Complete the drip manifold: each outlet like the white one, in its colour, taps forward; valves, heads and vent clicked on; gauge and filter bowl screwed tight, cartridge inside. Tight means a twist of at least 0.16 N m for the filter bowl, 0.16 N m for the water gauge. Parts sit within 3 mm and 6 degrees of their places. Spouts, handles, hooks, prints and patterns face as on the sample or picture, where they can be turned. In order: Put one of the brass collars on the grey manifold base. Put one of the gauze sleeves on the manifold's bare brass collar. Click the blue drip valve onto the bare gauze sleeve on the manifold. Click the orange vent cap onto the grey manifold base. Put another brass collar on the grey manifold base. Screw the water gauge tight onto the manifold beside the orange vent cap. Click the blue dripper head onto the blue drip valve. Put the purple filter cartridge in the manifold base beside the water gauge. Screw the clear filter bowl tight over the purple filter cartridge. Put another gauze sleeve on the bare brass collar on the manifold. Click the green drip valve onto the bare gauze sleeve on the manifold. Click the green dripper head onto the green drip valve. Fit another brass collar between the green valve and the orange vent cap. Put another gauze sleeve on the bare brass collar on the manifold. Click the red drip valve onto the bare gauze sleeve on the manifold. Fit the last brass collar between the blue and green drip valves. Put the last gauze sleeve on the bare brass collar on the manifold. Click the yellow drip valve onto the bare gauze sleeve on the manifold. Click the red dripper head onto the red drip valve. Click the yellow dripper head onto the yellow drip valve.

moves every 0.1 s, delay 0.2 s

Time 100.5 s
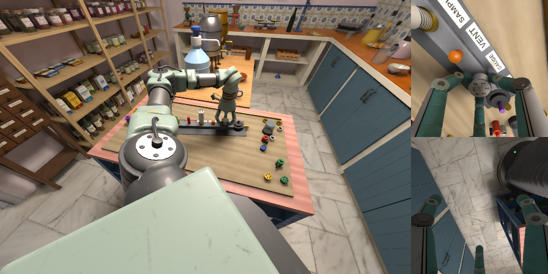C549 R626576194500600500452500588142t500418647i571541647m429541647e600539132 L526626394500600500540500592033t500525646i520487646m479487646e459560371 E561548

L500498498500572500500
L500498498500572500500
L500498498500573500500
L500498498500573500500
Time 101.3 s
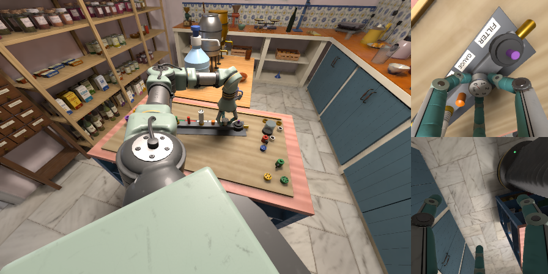C549 R626576193500600500452500588142t500418647i571541647m429541647e600539131 L526626394500600500583500444033t500525646i520487646m479487646e460558371 E561548

L499498497500559500500i476517485m527514485
L499498497500547500500m527512485
L498498497500536500500i479519485m529510485
L499498498500524500500i480522485m531508484
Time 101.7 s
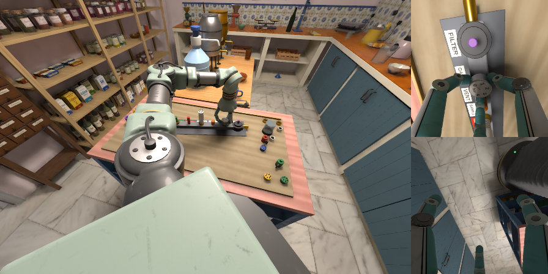C549 R626576193500600500452500588142t500418647i571541647m429541647e600539131 L526626394500600500519500402033t500525646i518484646m476490646e460557371 E561548

L499498499500513500500i482526485m532506484
L499498499500506500500i483528486m533503485
Li484529485m533501485
Li485530486m533500485
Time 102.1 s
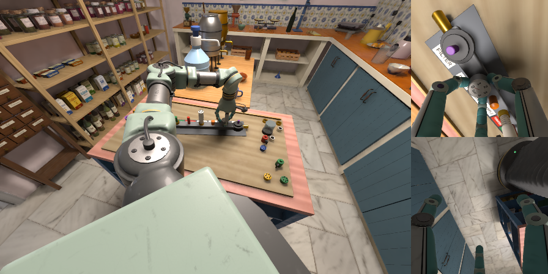C549 R626576193500600500452500588142t500418647i571541647m429541647e600539131 L526626394500600500493500400033t500524646i515480645m476493646e460556372 E561548

Li485531485m533499485
L500498499500508500500
L500498499500522500500i485533484m533497485
L500498499500526500500
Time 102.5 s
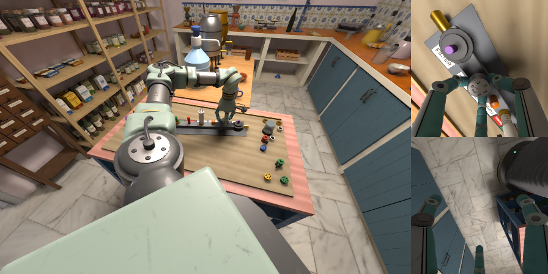C549 R626576194500600500452500588142t500418647i571541647m429541647e600539132 L526626394500600500490500400033t500524646i516480646m477493645e460557372 E561548

L501498498500520500500i487535484m532496486
hold
Lt499479490m529496487
hold
